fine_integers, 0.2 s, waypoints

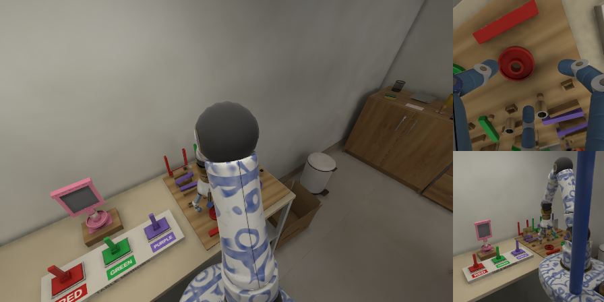R 419 -118 960, 0 0 -100, 87 49 0, 82, tips 0 -50 147, 43 25 147, -42 24 146. Base. Camera 9 101 1618, 62 -45 -65, -59 -81 0
41894,-11785,96001,-15824,-27140,-56,8240,0,-4950,14672,4287,2459,14698,-4214,2436,14627,0,0,0

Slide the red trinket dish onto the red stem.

41577,-13779,93679,-15903,-27226,91,8324,0,-4982,14673,4284,2447,14705,-4239,2461,14629,-7,-5,-13
